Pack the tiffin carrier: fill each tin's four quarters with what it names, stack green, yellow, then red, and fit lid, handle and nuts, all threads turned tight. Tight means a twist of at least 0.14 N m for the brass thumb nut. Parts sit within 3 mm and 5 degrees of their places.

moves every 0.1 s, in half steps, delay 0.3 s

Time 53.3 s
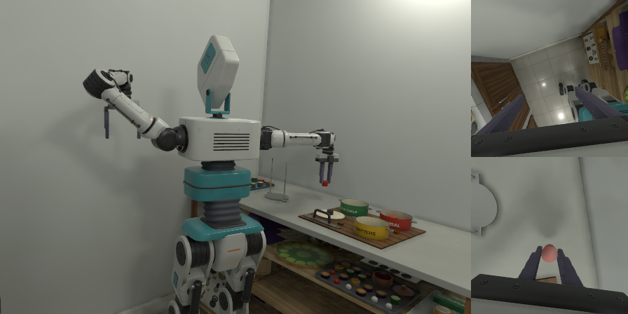C509 R644611732500600500596500528038e613541663 L378550634500600500588500548128e377494560

R500500500 B463502435
B466502441
B470502449
R498498501 B476501458
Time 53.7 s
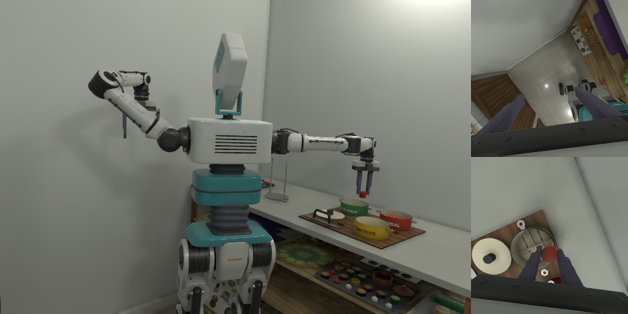C509 R674611682500600500600500508038e631541615 L393550640500600500596500529128e378493569

B482500467
R499500504 B487500478
L498500501 B493500489
R499500504 L496500499
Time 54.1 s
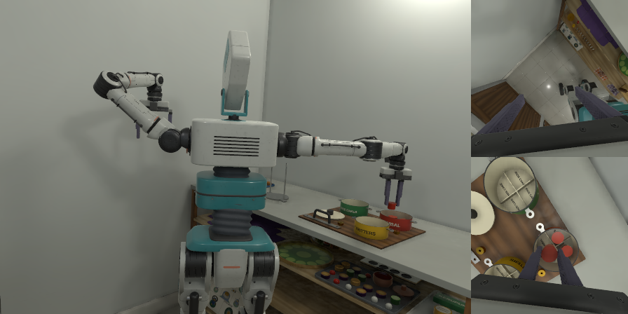C509 R692611632500600500599500489038e637541580 L409550643500600500599500511128e379494576

hold
hold
hold
L500500498
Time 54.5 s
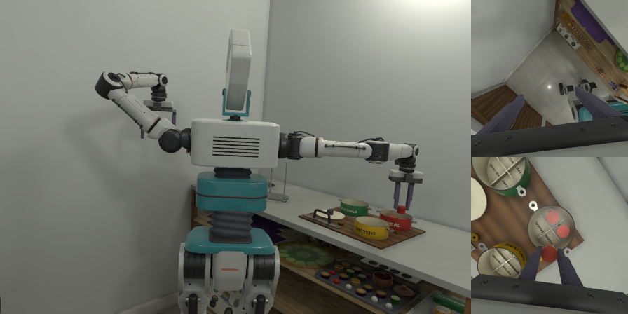C509 R695611620500600500599500485038e638541571 L412550644500600500600500506128e380494577

hold
hold
hold
R501514506
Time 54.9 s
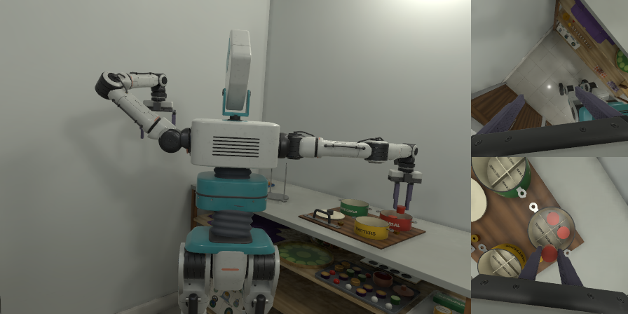C509 R695611621500600500599500485038e638541571 L412550644500600500600500506128e380494577

R501528515
R501542513
R499554504
R500556500
R500552500
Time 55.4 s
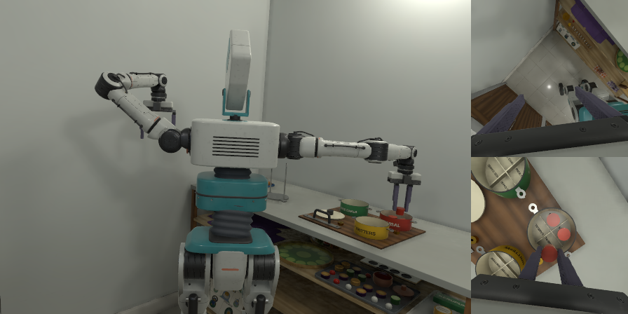C509 R695614622500600500599500485038e638541573 L412550644500600500600500506128e380494577

R500540500
R500526500502500500506
R500512500
R500504500500500500500
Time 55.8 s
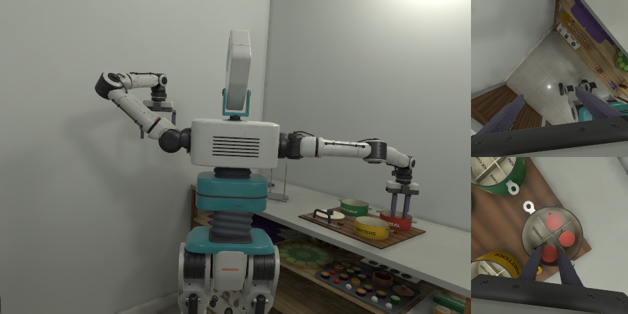C509 R695626623500600499599500485038e638542576 L412550644500600500600500506128e380494577

hold
hold
hold
hold
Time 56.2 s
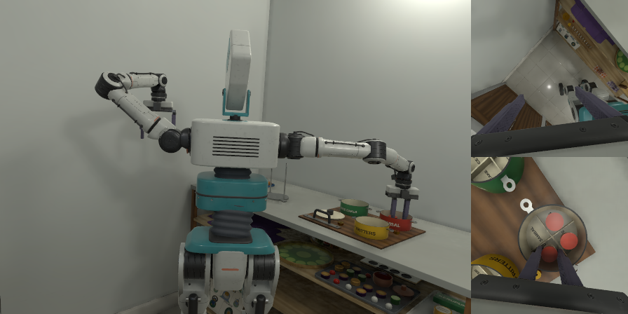C509 R695630623500600500599500485038e638543577 L412550644500600500600500506128e380494577

hold
hold
hold
R500500502
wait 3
R500484500
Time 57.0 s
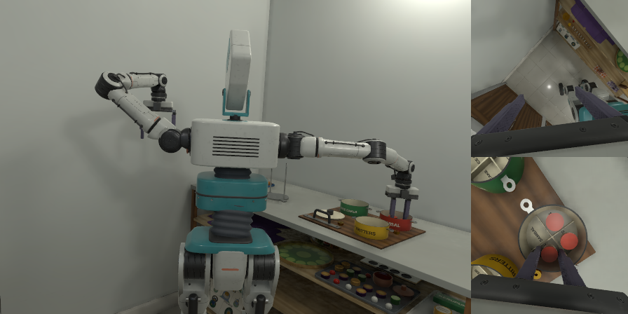C509 R694630623500600500599500485044e638543577 L412550644500600500600500506128e380494577

R500466500
R500446500
R500436500500502500504
R504450493500514500500e501502488
R505472487500526500508
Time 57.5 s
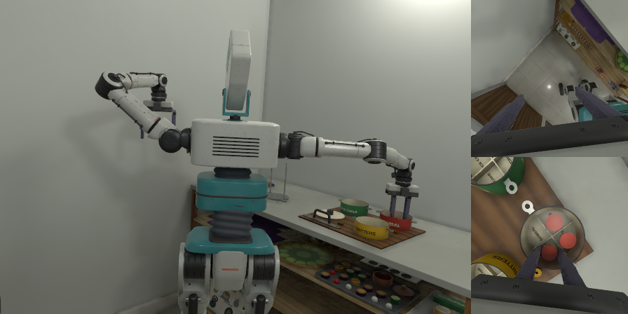C509 R695626623500600500599500485044e638542576 L412550644500600500600500506128e380494577

R507488487500530500500
R505494487500528502500
R504496491500522500500
R503498495500514500500
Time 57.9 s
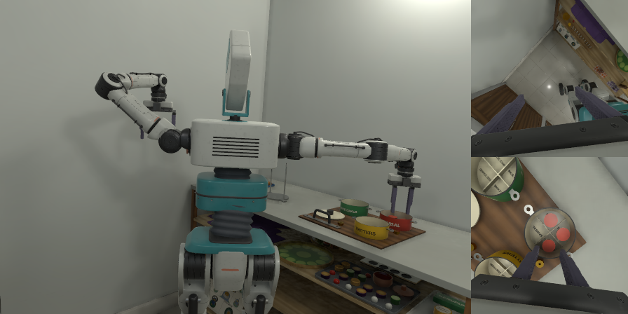C509 R695616622500600500597500475052e638542573 L412550644500600500600500506128e380494577

R501498496500506500500
hold
R500500500
hold
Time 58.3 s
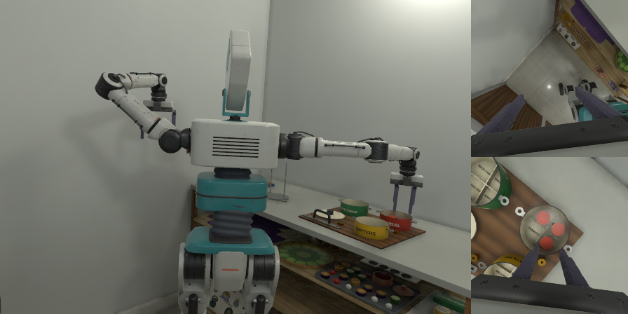C509 R696615619500600500591500459052e638541572 L412550644500600500600500506128e380494577

hold
B504500506
B511500515
B519500526
R499500506 B527501537
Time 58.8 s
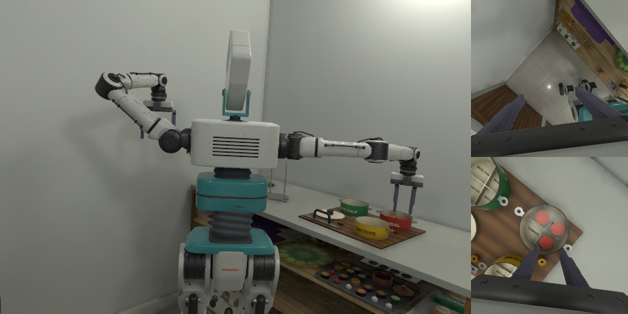C509 R696615620500600500591500458052e638541572 L412550644500600500600500507128e380494577

R499500506 L498502501 B534502546
B540502554
R497500503 B545502562
L500500500 B549503568
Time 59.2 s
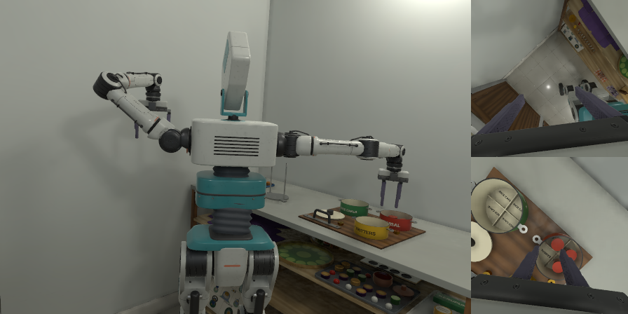C509 R689615647499600500594501467052e636541590 L404550644500600500599500516128e379494575

B552504572
B554504575
B555504576
B554504576
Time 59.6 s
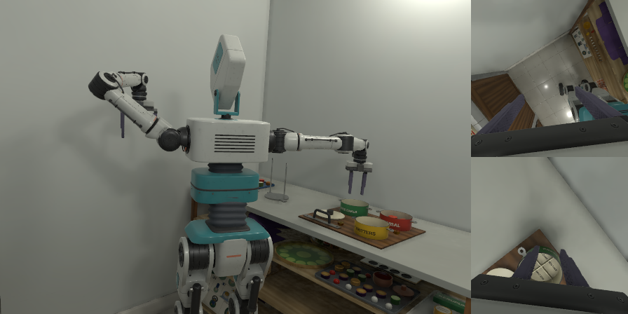C509 R666615704499600500599501486052e627541635 L387550644500600500594500535128e376494571

B553504575
L499500498 B552504572
B548503567
B544502561
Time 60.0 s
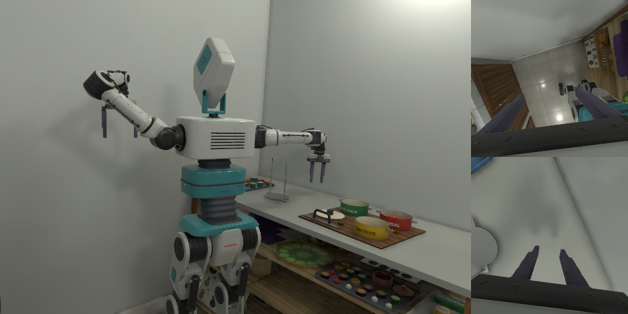C509 R625615763500600500599501510052e603541686 L368550639500600500583500556128e374494566

B538502554
B532502545
R502498499 B526501535
L502500500 B519500525
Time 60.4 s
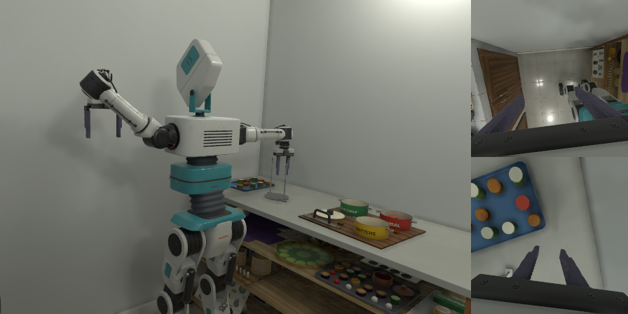C509 R579615804500600500595500530052e572541726 L352550631500600500570500572128e373495560

R504500499 B510500515
R505502497 L502498500
L502498499
R502500499
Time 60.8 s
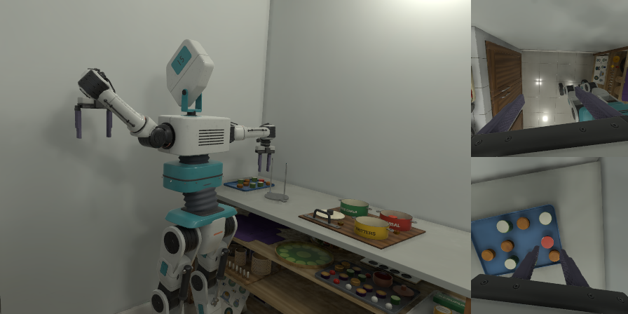C509 R554615821500600500592500539052e551541745 L345550627500600500562500578128e373494558

hold
hold
hold
R500504500500504500500
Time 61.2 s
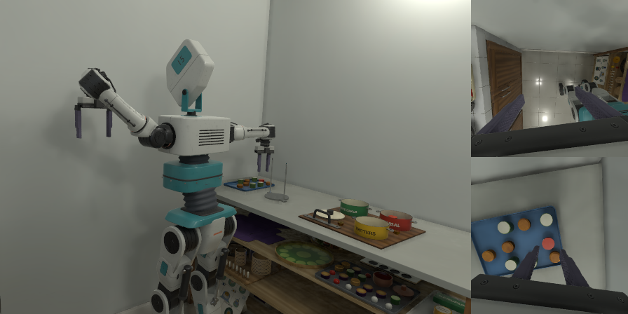C509 R554615821500600500592500540052e550541746 L345550626500600500562500578128e374494558

R498510500500510500500
R496516501500518500500
R496522501500522500500
R496524501500524500500
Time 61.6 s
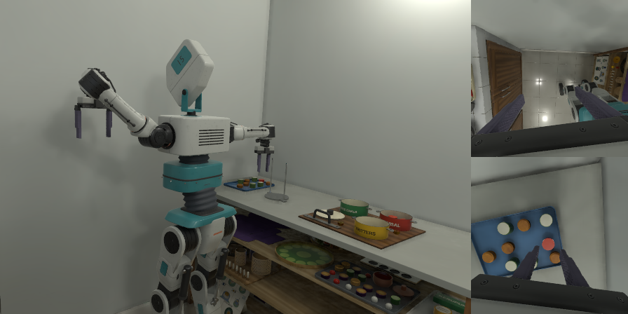C509 R554615821500600500593500537052e550541746 L345550626500600500562500578128e374494558

R496520501500522500500
R498516501500516500500
R500512500500510500500
R498506500500506500500
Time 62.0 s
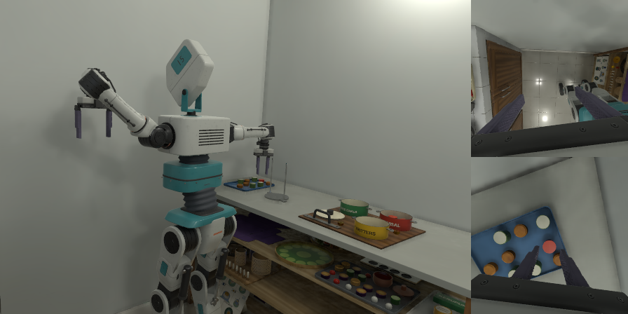C509 R553620821500600500598500521052e550541746 L345550626500600500562500578128e374494558

hold
hold
hold
hold
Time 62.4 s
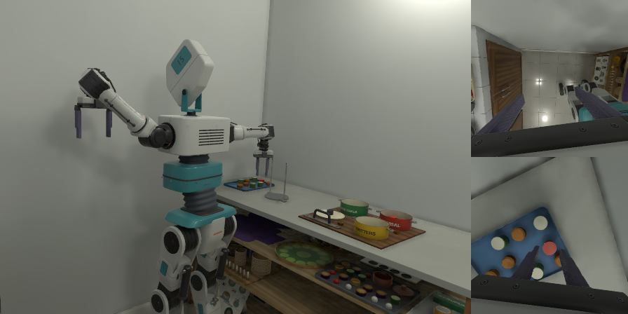C509 R553622821500600500599500514052e549542747 L345550626500600500562500578128e374494558

R502500500
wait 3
R500512498
R500524498
R500534500
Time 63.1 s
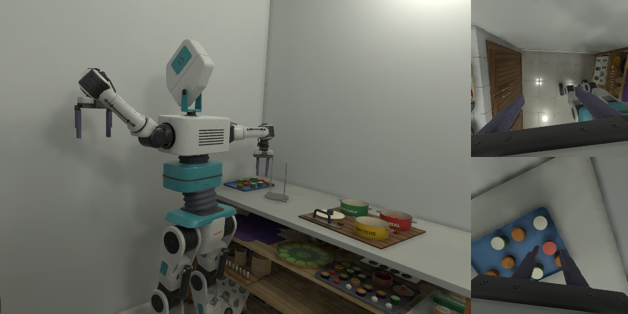C509 R553622821500600500599500514052e549542747 L345550626500600500562500578128e374494558

R500536500
R500530500
R502522500
R500512500
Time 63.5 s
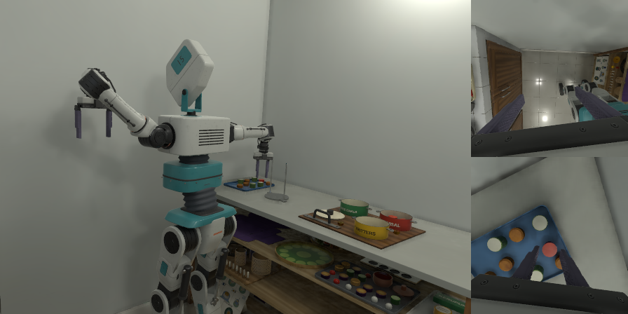C509 R553627821500600500599500514052e548542748 L345550626500600500562500578128e374494558

R500504500
hold
R500500500500500500484
hold
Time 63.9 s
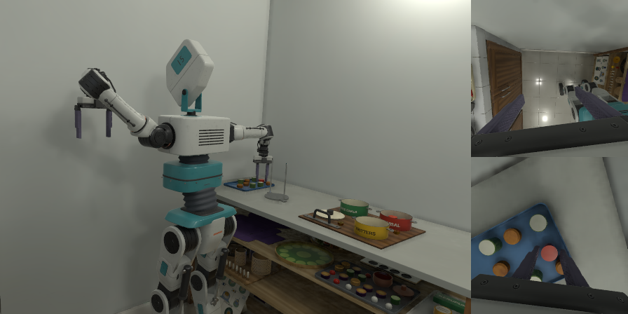C509 R553632821500600500599500514052e547543749 L345550626500600500562500578128e374494558

hold
hold
R500498500
R500490500
R500478500
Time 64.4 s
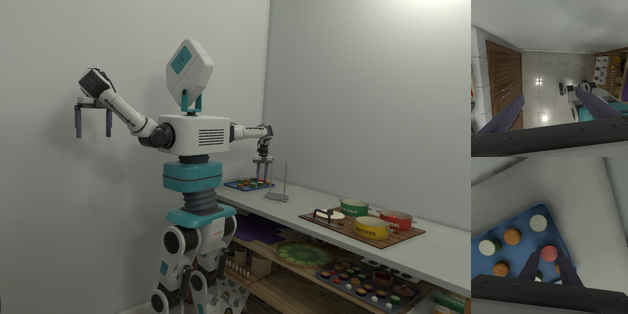C509 R553632821500600500599500514039e547543749 L345550626500600500562500578128e374494558

R500464500
R500454500500502500500
R494454501500516500500e511500490
R485462501500530500500
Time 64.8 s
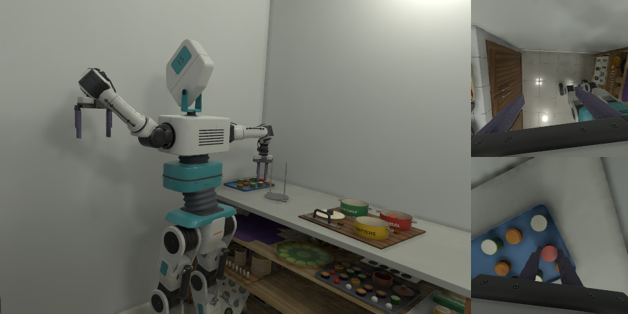C509 R553630821500600500599500514038e548542749 L345550626500600500562500578128e374494558

R481472502500534500500
R482480500500536500500
R481484502500538500500
R481486502500536500500
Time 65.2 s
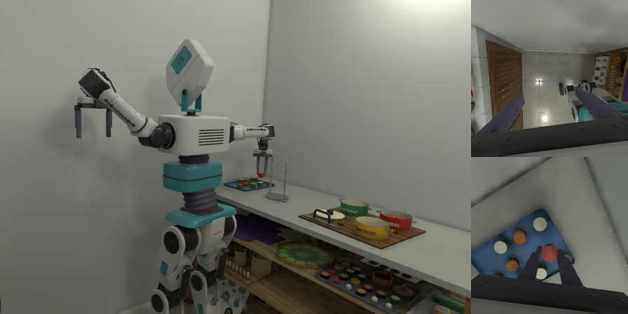C509 R551620821500600500600500503038e550542746 L345550626500600500562500578128e374494558

R481488502500536500500
R483488502500536500500
R481488502500536500500
R481490502500536500500
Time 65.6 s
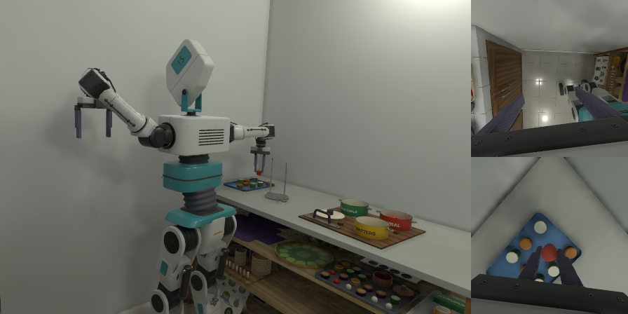C509 R547616821500600500597500475038e550541746 L345550626500600500562500578128e374494558

R481490502500536500500e500506502
R481490502500536500500
R483492502500534502500
R485492501500532500500
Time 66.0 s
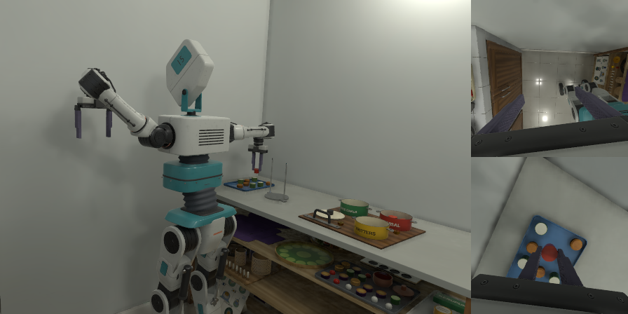C509 R543614822500600500586500449038e550540747 L345550626500600500562500578128e374494558

R487494501500524500500
R491496502500516500500
R496498501500508500500
hold
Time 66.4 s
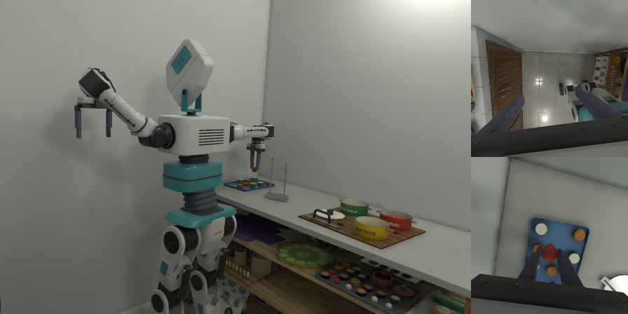C509 R539612822500600500569500428038e549541747 L345550626500600500562500578128e374494558

hold
B499500499
B496500494
B489500485
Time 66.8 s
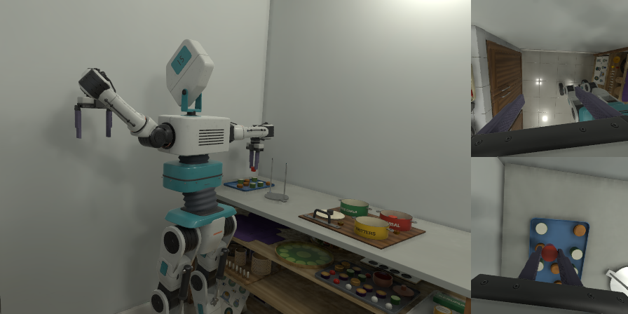C509 R538611822500600500564500423038e549540747 L345550626500600500562500578128e374494558

B481500474
L504498499 B473501463
R505500497500502502500 B466502454
L500500500 B460502445
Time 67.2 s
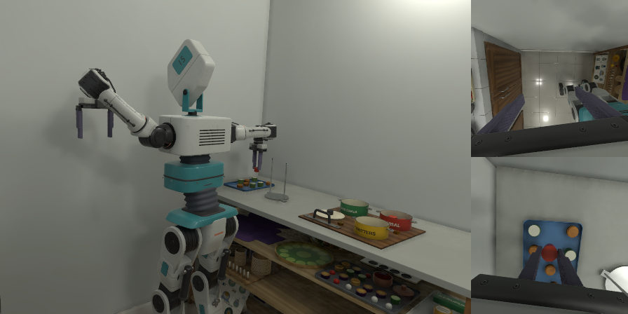C509 R546611818501600500561500421038e553540744 L347550628500600500565500576128e374494558

R502498499 L500500500 B455502438
B451503432
R502498499 B447504428
B445504425
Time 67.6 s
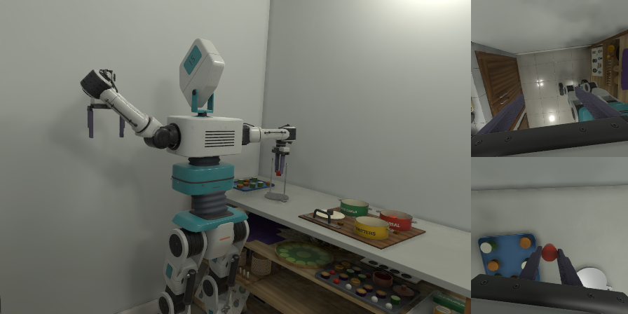C509 R584611792500600500548500412038e577540721 L358550635500600500575500566128e374494562

L500500498 B445504424
R500500500 B445504424
B446504425
B449503429
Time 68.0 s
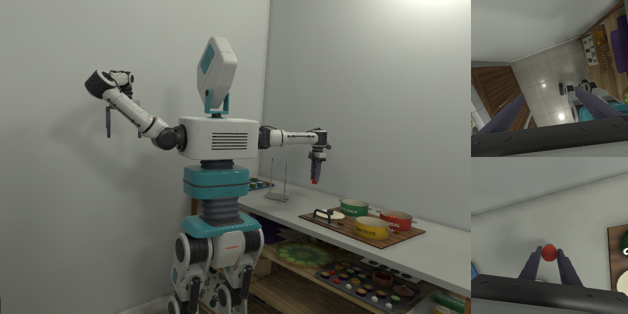C509 R632611743500600500527500404038e608540677 L377550642500600500588500547128e375494567

B452503434
B457503440
R498500501 B462502448
R497500503499500498500 B469501457
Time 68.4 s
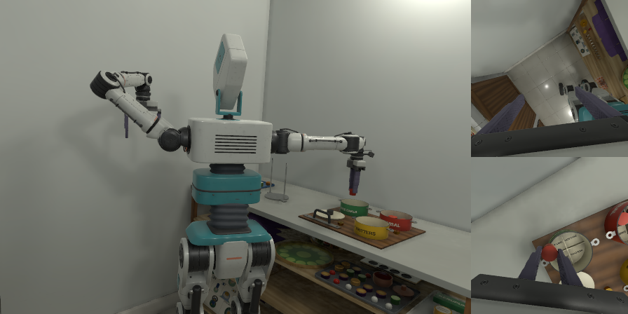C509 R668611685499600500504500400038e630540626 L396550645500600500597500526128e377494573

L498500501 B476501466
R499500504 B483501476
L498502501 B491500487
R497498503 L498502500
